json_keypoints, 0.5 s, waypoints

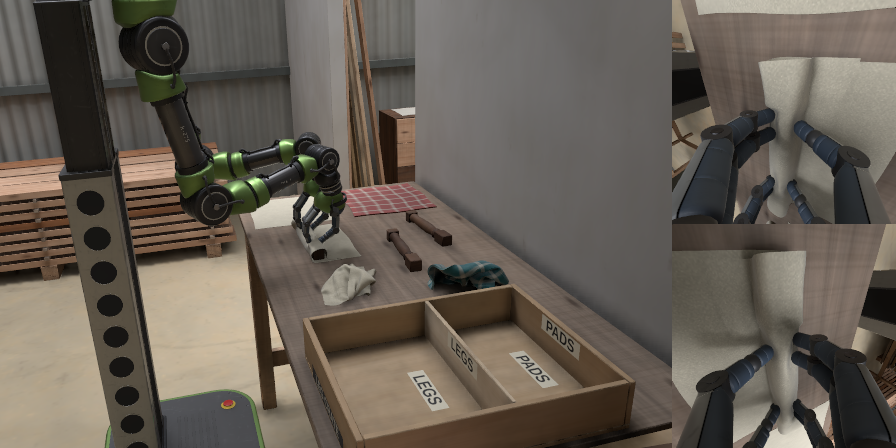R 443 -47 37, -41 9 -91, -91 -4 41, 20, tips 0 -20 146, 12 18 148, -12 15 148. L 444 70 37, -40 -10 -91, 92 -4 -40, 20, tips 0 20 146, 12 -18 148, -12 -16 148. Base. Camera 113 -1650 685, 22 91 -35, 97 -25 -4
{"right": {"points": [492.6, -57.3, 146.2, 461.5, -45.8, 29.2, 425.3, -47.5, 45.4], "thumb": [0.0, -20.3, 145.7], "index": [11.5, 18.0, 148.0], "middle": [-11.5, 14.9, 147.6]}, "left": {"points": [492.0, 81.9, 146.0, 461.9, 69.6, 28.8, 425.6, 71.1, 44.7], "thumb": [0.0, 19.7, 146.1], "index": [11.5, -18.3, 147.8], "middle": [-11.5, -16.0, 147.9]}, "base": [0.0, 0.0, 0.000]}

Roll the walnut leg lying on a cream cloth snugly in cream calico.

{"right": {"points": [493.2, -57.2, 144.5, 453.8, -46.1, 31.2, 434.3, -47.1, 39.8], "thumb": [0.0, -13.3, 143.9], "index": [11.5, 9.4, 144.9], "middle": [-11.5, 7.3, 145.1]}, "left": {"points": [492.4, 81.7, 144.3, 453.6, 69.9, 30.9, 434.9, 70.7, 39.1], "thumb": [0.0, 9.7, 143.2], "index": [11.5, -12.3, 144.8], "middle": [-11.5, -8.0, 144.9]}, "base": [0.0, 0.1, 0.000]}
